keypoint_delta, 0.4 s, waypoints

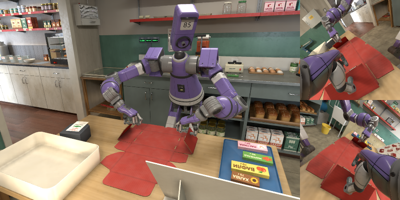R -114 528 1013, 8 100 -2, 92 -9 -37, 25, tips 15 21 105, 16 78 107, 6 44 74, -10 40 66. L 173 528 898, -8 100 4, 92 9 -37, 23, tips 15 -22 104, 16 -77 107, 6 -44 74, -10 -41 66. Base. Camera 580, -1 34 94, 100 3 0

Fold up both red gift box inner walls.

R455487520496500500505498496t500493501i500499500m500500499 L547486483504501496490499502t500508502i500500500m500501500r499500500 B500500500
